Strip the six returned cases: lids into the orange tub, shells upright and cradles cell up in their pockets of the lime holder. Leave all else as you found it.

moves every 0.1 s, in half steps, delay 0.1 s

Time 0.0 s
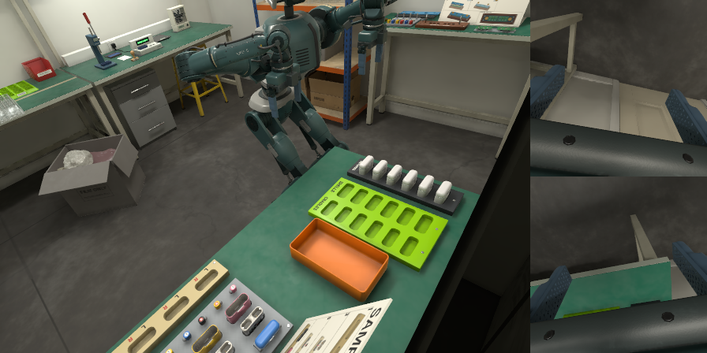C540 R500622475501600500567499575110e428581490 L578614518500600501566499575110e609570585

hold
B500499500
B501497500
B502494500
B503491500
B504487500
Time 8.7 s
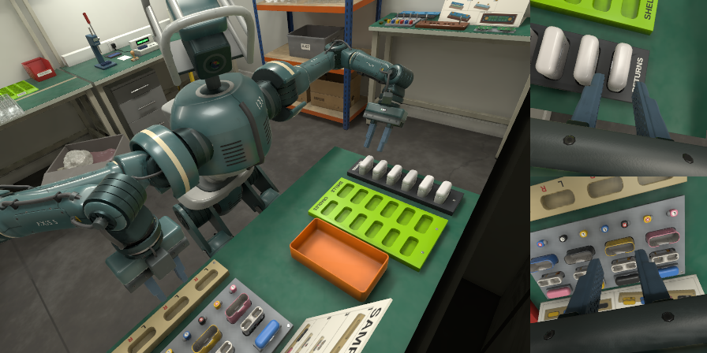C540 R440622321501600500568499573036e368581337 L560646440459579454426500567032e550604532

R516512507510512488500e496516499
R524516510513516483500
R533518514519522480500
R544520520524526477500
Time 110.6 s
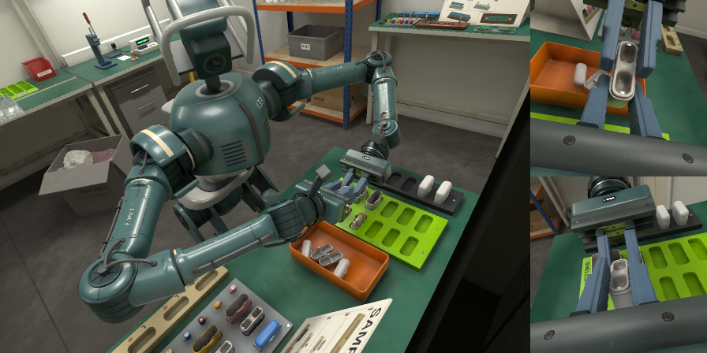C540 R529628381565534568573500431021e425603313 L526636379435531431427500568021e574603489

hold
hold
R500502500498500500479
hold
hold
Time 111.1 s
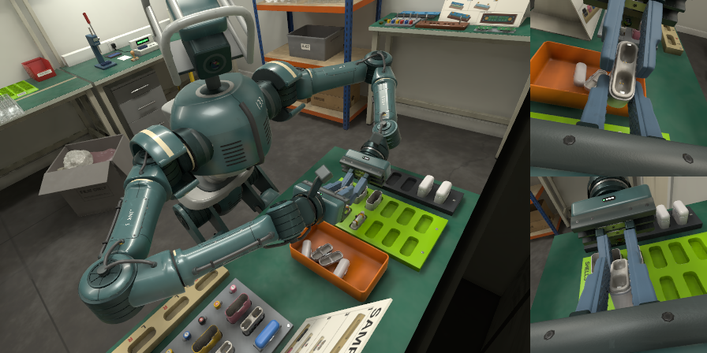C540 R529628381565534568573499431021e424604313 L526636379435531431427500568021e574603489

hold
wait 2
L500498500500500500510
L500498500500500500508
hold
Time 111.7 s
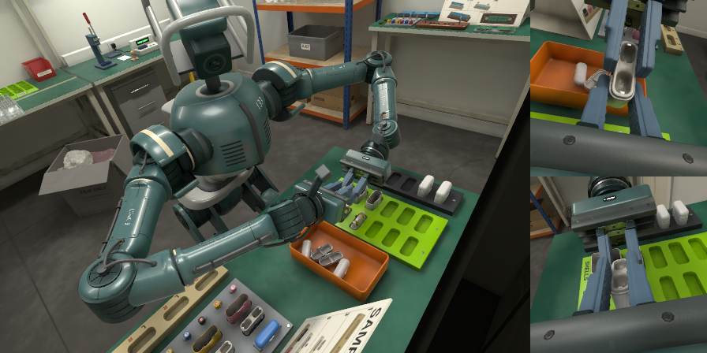C540 R529628381565534568573499431017e424603313 L526636379435531431427500568023e574603489

hold
R500498500 L503498504505500495500
L505494507514500485500
L508490509522502478500
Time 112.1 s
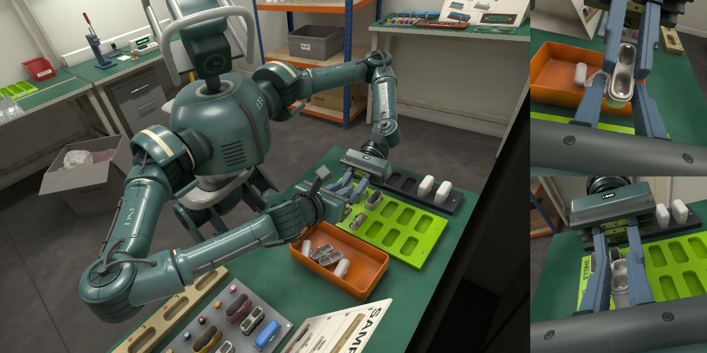C540 R529628381565535568573499431017e424603313 L526635380436533431427500568029e574602489

L510488508526502477500
L509490506521500480500
L505494505
L502498502502500498471
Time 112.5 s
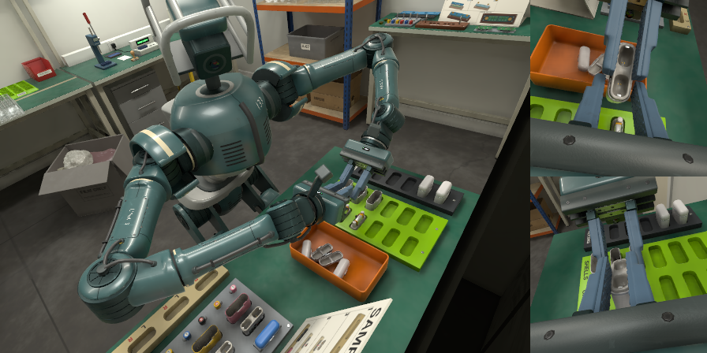C540 R529628381565534568573499431017e424603313 L528633381441552438427500569029e573588487

hold
hold
hold
hold
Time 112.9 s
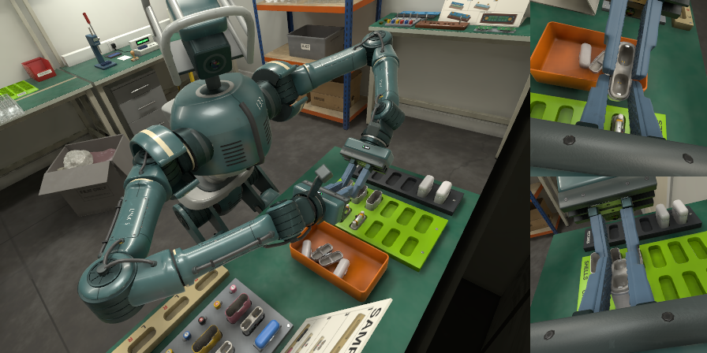C540 R529628381565534568573499431017e424603313 L528633382442553439427500569021e573587487

hold
L500502500
R500496502 L498504500
R503490504 L498508498
R503482506 L497512496
R505474507 L495518495
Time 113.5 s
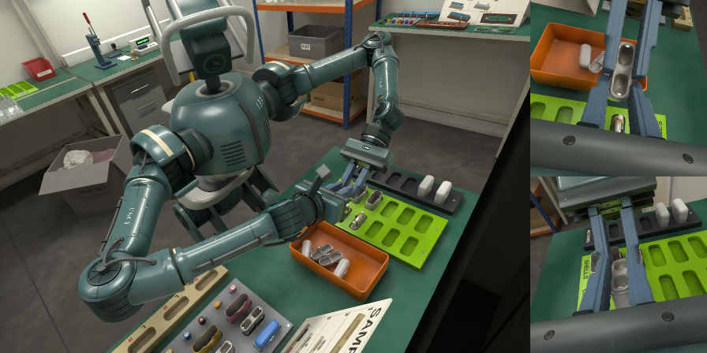C540 R529628381564536568573499431017e425603313 L528633381441552438427500569021e573588487

R505478505 L495518495
R505480505 L495516497
R505480505 L497516496
R505484505 L497512496
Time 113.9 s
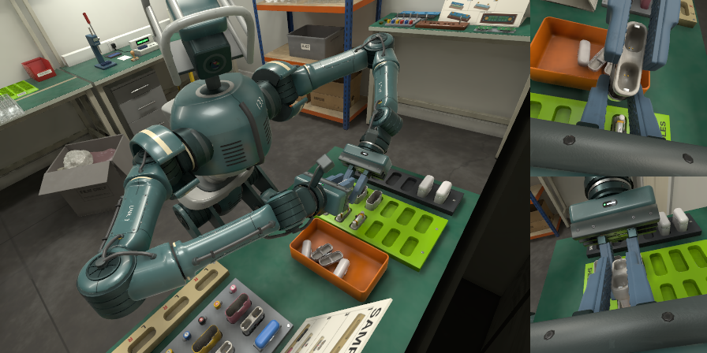C540 R530622383565534568573499431017e426600313 L527637380442553439427500569021e573589485

hold
hold
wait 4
L500498500
hold
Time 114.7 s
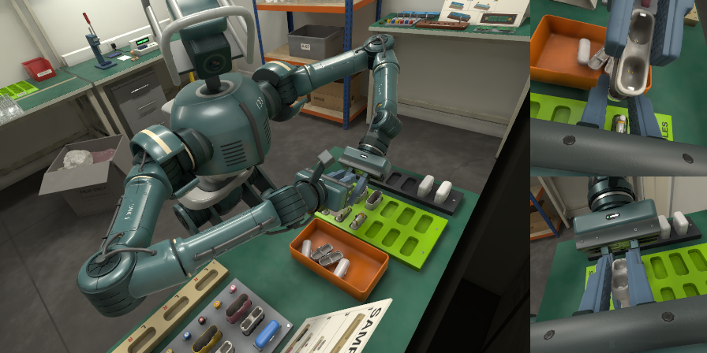C540 R530621383565534568573499431017e427599313 L527638380442553439427500569021e573590484

hold
hold
R497504496472486470500e498510500 L524516522502500498500
R495508495445470441500 L554532541505500495500
R495512495430462427500 L588538547514498487500
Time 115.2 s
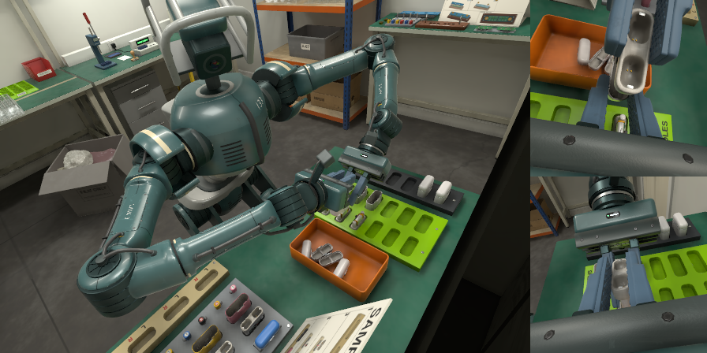C540 R530621383565534568575490434017e426599313 L528639382442554439428500569021e573590486

R497512494430462425500 L607536540523498480500e494486521
R495512493430462425500 L611532531526498477500e496474501
R495512495430462425500 L600526523524498477500
R495512495430462427500 L580520518521498480500
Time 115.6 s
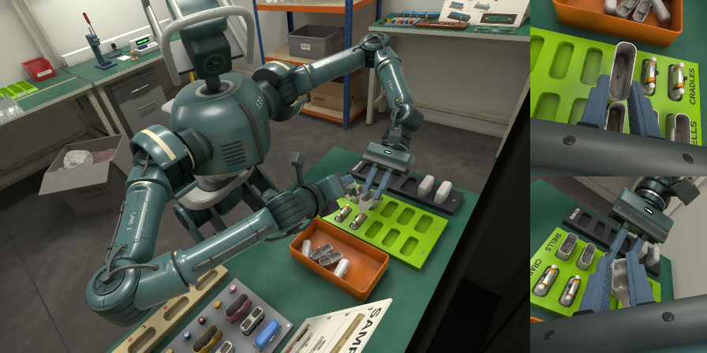C540 R529624382565534568564427476017e425609313 L548646390450568446427500568021e572590492

R495512495435464430500e492536503 L563514513517498483500
R497508496457478455500e496518503 L536508508
Re498504500
R500500500497498496500
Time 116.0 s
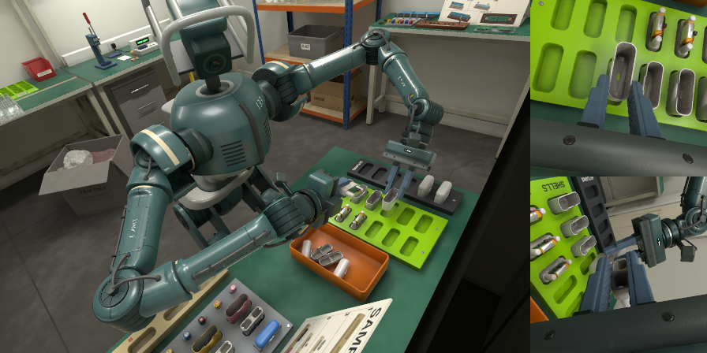C540 R528626381565534568525406524017e424616314 L561650393458579454426500567021e572587489

L500500500
hold
R500500500495498495500 L500502500
R498504498472486470500 L498512500
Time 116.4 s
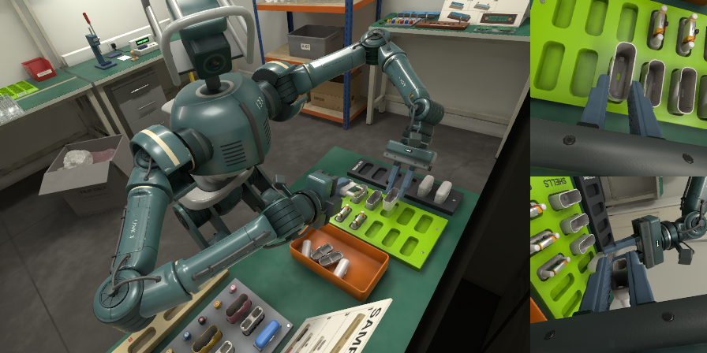C540 R528626381565534568523406525017e424616314 L562650393459579454426500567021e572587489

R495508497447472444500 L498522498
R495512495432464429500e495532507 L498528498
R495512495428462426500e495528507 L500530498
R495512495430462425500e495526507 L500524500
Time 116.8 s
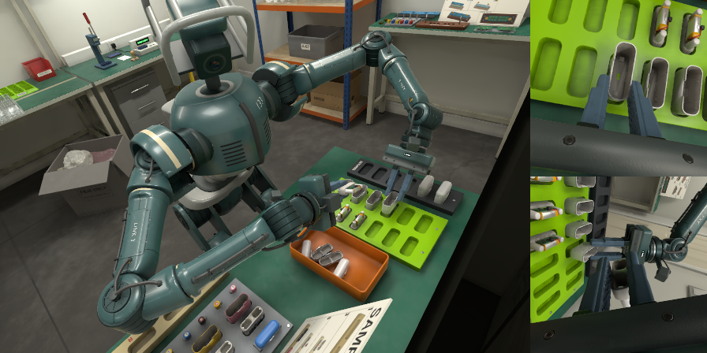C540 R527627380565534568486417555017e423621314 L561653393458578454426500567021e572588488

R495510495435464430500 L500516500500500500510
R497506496457476455500 L500508500
hold
hold
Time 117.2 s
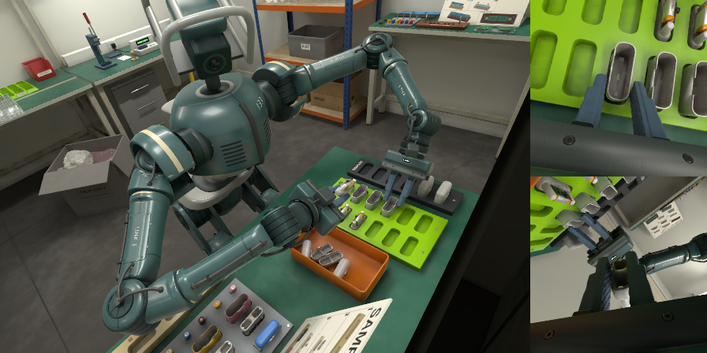C540 R527629379565534568443463573017e422626316 L561657393458578454426500567031e573590488

R500500500500500500500 L500500500
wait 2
R498506498472486470500 L503466508
R497510496447472444500 L500430512496500503500e490476524
R495506497457478455500 L472404501490500510500
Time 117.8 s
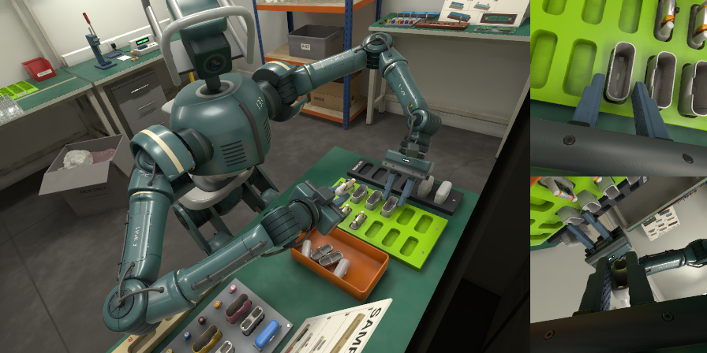C540 R527630379565534568437474573017e422627316 L561655393458579454426500567031e573589489

L434402485484502515500
L410404475479502518500
L406410472479502520500
L414420473479502520500e496490503
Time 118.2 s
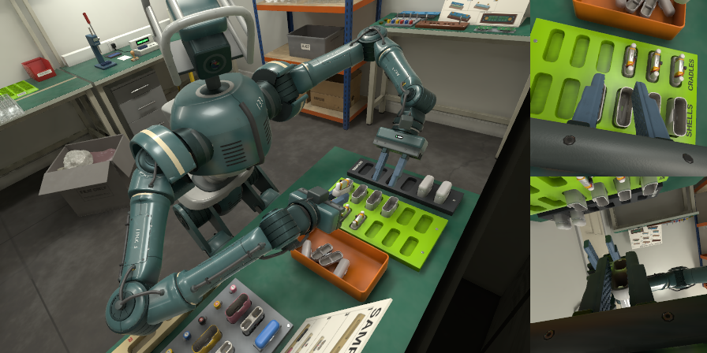C540 R526631378565534568428501569017e421629317 L550635392452570447426501568031e570585494

L424430475483502517500
L438442481486502513500
L453456486488502510500
L474476492
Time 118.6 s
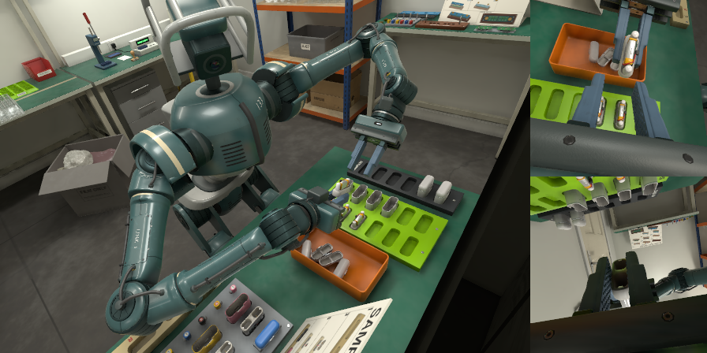C540 R526631378565534568428500569017e421629317 L535621387444557440427500569031e570583494

L491494497
hold
L500500500
L500502498500500500497
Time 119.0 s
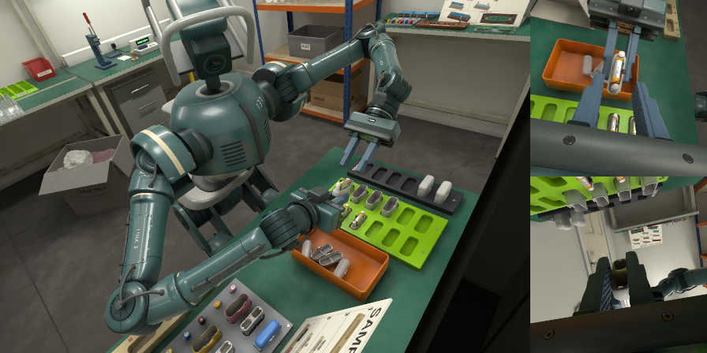C540 R526631378565534568428500569017e421629317 L531617386442553438427501569031e570583494

L492514489498500502500
L482528481
L482530481498500502500
L485526484
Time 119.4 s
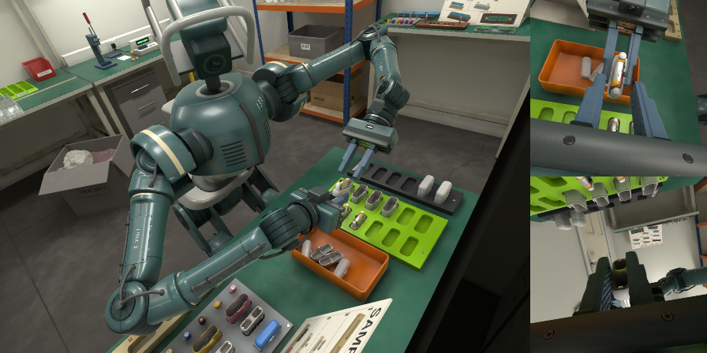C540 R526631378565534568428500569017e421629317 L529621383441552438428500569028e571584491

L492514491498500500500
L497504496498500500497
hold
L500500500500500500497
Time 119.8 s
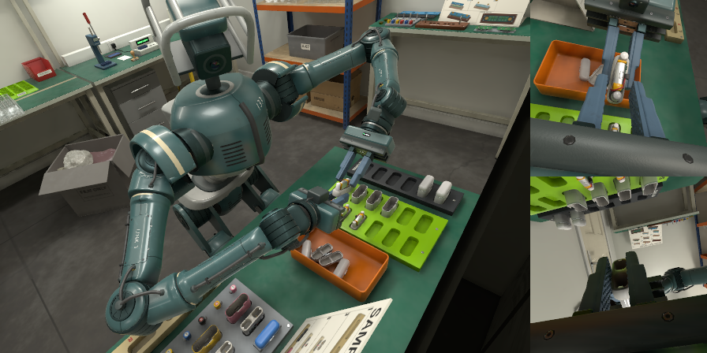C540 R526631378565534568428500569017e421629317 L528623381441551437427501569025e572585489

hold
L500500500500500500497
hold
L500500500500500500497
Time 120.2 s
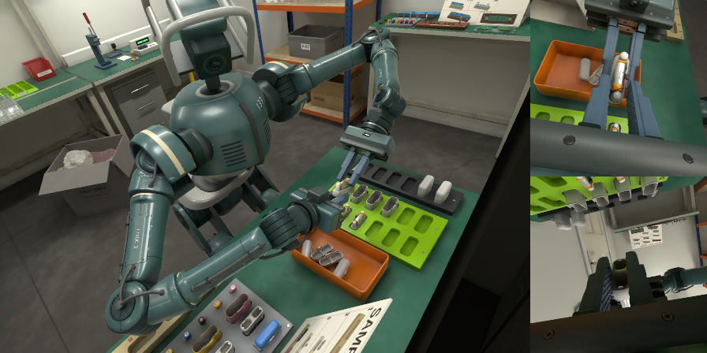C540 R526631378565534568428500569017e421629317 L528623381441551437427501569019e572585489

hold
L500500500500500500497
hold
L502500500500498500497
R500500500498500498500
